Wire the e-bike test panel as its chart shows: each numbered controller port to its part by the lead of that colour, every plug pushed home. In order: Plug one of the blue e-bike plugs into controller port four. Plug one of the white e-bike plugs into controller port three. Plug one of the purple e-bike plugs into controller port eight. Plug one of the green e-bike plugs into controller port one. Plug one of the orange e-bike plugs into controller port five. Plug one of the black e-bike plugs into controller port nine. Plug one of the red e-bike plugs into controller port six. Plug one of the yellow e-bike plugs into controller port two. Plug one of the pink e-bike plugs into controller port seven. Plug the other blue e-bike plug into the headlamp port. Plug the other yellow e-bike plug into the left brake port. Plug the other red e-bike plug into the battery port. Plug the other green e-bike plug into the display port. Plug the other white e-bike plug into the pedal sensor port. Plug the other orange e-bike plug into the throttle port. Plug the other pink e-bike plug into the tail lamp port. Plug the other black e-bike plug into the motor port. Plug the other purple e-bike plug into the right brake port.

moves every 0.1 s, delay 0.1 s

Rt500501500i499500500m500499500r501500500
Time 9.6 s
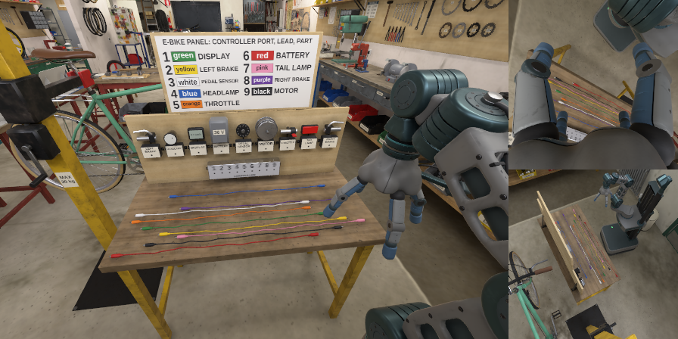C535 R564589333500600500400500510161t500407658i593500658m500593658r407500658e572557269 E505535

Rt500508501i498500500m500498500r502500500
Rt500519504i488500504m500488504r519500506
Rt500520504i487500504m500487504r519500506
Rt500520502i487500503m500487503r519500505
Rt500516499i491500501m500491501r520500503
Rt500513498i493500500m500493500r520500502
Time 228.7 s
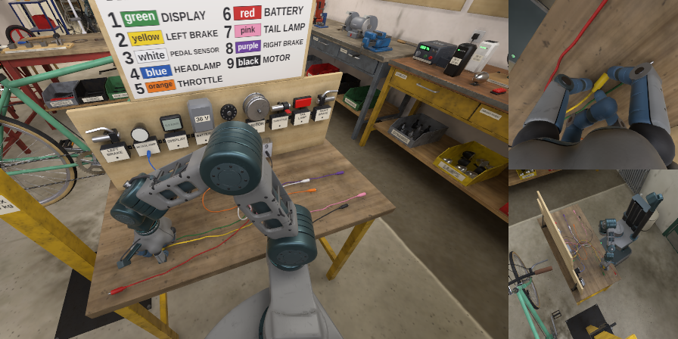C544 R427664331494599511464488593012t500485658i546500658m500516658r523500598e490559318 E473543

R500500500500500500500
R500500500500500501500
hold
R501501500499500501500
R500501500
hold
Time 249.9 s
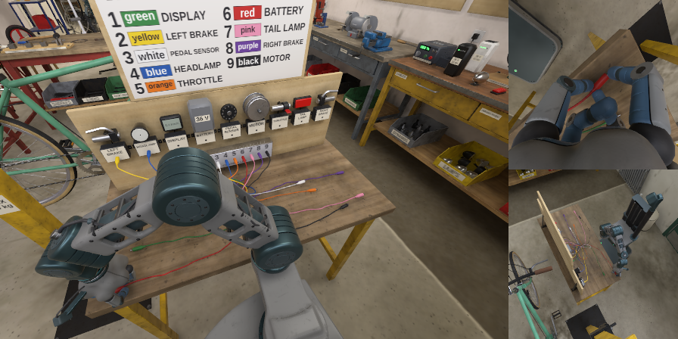C544 R407663303493599510461488591004t500488658i546500657m500511656r523500598e473564307 E473543

R500496501i499500501
R501494500499500503500t500502500
R501492499498499506500
R502489499497499508500
R502487499496499508500
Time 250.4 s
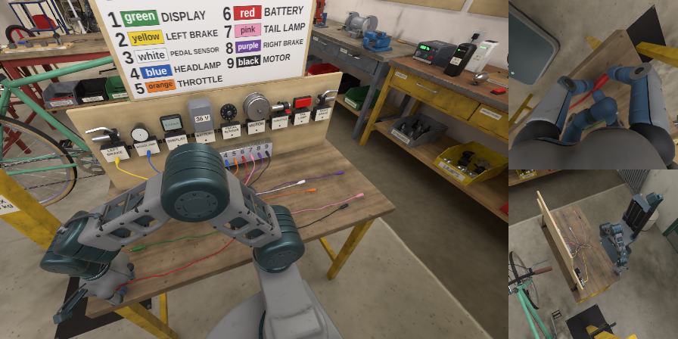C544 R407661303488599509461487591004t500488658i545500658m500511656r523500598e476562308 E473543

R503487499496499508500
R503488499496499509500
R502489499496499508500
R502491499497499506500
R501495500498499503500
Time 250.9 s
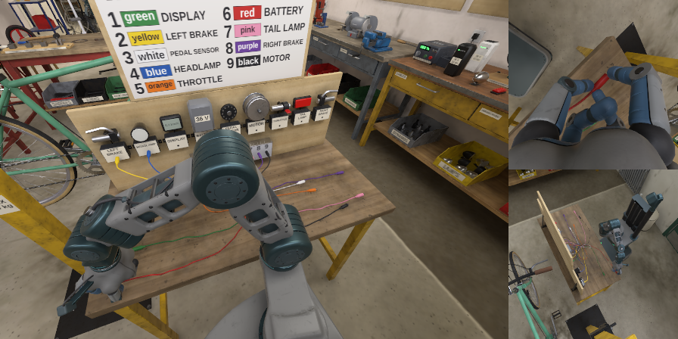C544 R408654303473596502461487591004t500488658i545500658m500511656r523500598e487558311 E473543

hold
hold
hold
hold
Ri492500502
hold
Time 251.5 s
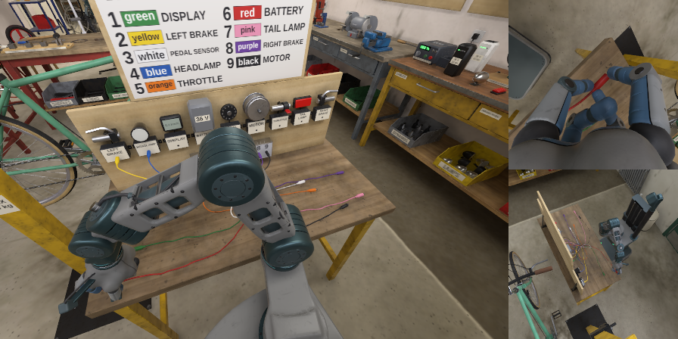C544 R408653303472596500461488591004t500488658i545500658m500511656r523500598e490558312 E473543

hold
Ri490500500
Ri488500499
Ri487500498
Ri488500498
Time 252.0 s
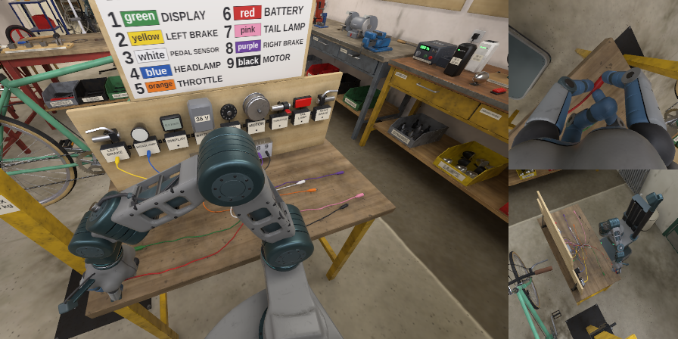C544 R408654303472596500461488591003t500488658i532500660m500511656r523500598e489558312 E473543

hold
hold
hold
R501498500
R504489501500501501500i498500499
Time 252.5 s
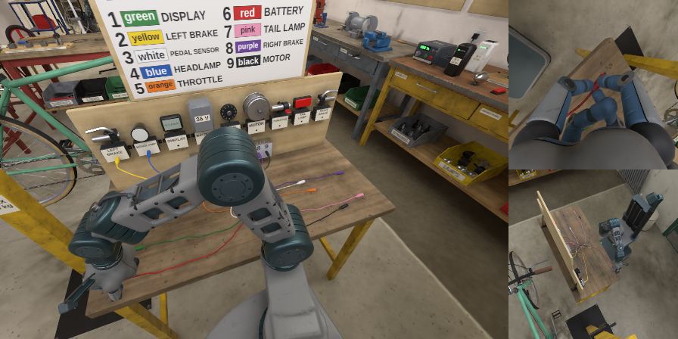C544 R408653303472596500461488591004t500488658i523500658m500511656r523500598e489558312 E473543

R509479504499502501500i499500499
R515475514496507501500
R519476524492511502500
R521481530490514503500
R521486531490515504500
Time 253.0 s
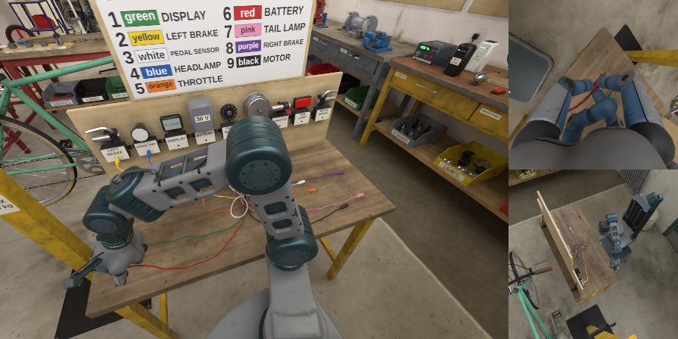C544 R414643309468595497472494596004t500488658i522500657m500511656r523500598e500555315 E473543

R520489532491516504500
R520489532491516504500
R520489531491516505500
R519489530491516506500
R519489530492516506500
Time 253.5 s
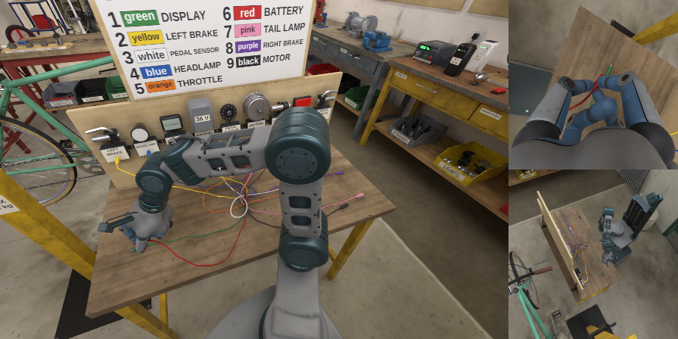C544 R425637326458591492501509600004t500488658i522500657m500511656r523500598e516553318 E473543

R520490530492516506500
R519490529493515507500
R519490529493515507500
R519490529494516507500
R519490529494517508500
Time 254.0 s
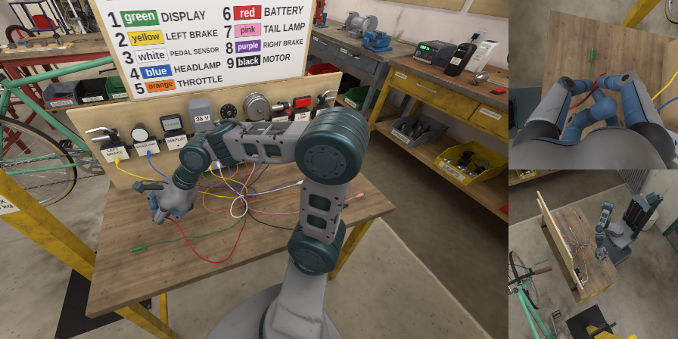C544 R435631341445584494527524593004t500488658i522500657m500511656r523500598e530552317 E473543

R519490528495516508500
R519491527495516508500
R518491527496516508500
R518490527496516508500
R518490526496516509500
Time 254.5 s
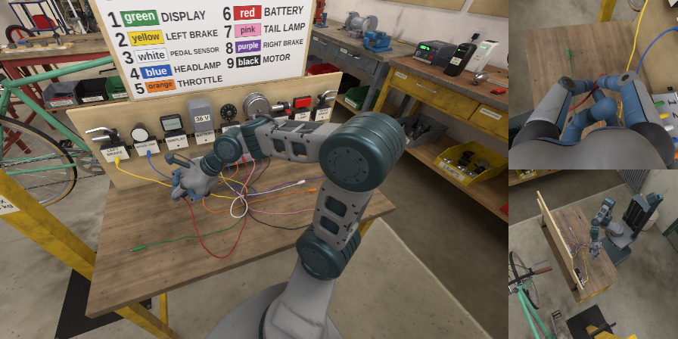C544 R444626356433574505548537579004t500488658i522500657m500511656r523500598e539552313 E473543

R518491526497517509500
R518491526498517509500
R517491526498517508500
R517491526498517508500
R517491525499517509500
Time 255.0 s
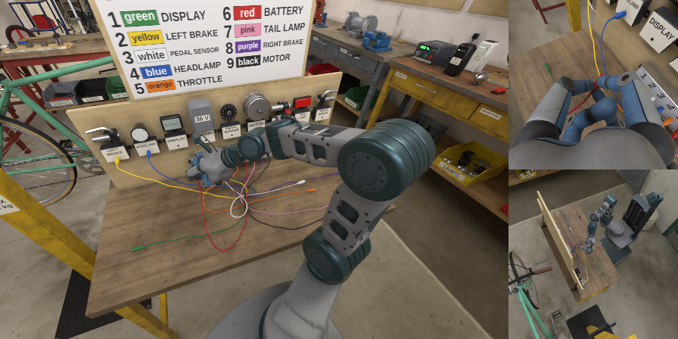C544 R453620371427564523563550560004t500488658i522500657m500511656r523500598e545551309 E473543

R517491525500516509500e510500494
R516491526500516508500
R514492526499516509500
R511495528499515509500
R506502530498511509500
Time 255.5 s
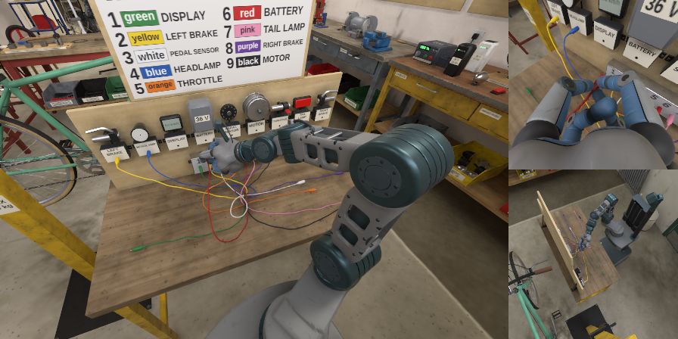C544 R462616385427552544568562539004t500488658i522500657m500511656r523500598e549551306 E473543

R500507532497507509500
R494511531497504509500
R492511527497502508500
R492510523497500507500
R493509519498500505500
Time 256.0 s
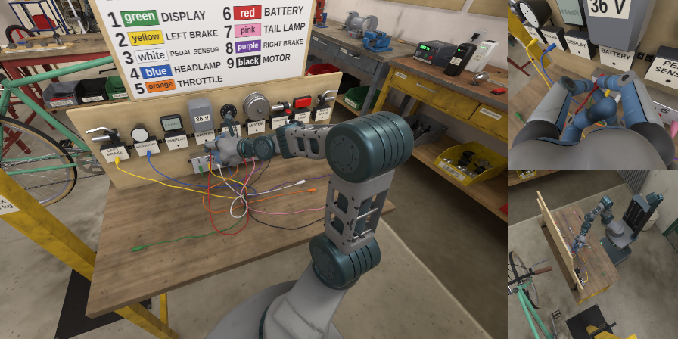C544 R460620400424544548561574529003t500488658i522500657m500511656r523500598e543553318 E473543

R496506512499500503500
hold
hold
hold
hold
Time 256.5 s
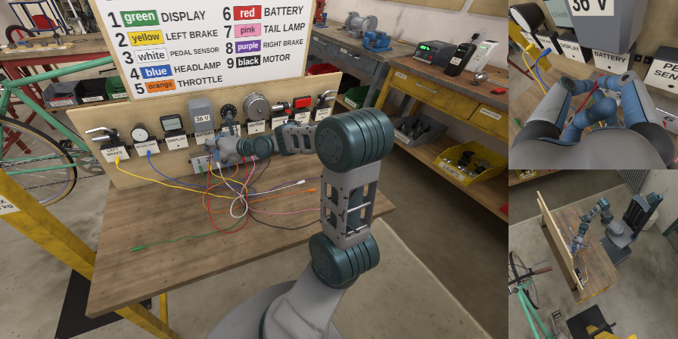C544 R459621405423542548558576528003t500488658i522500657m500511656r523500598e541555325 E473543

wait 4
R498500504
R497500508
R497500508
R498500506
R498499505
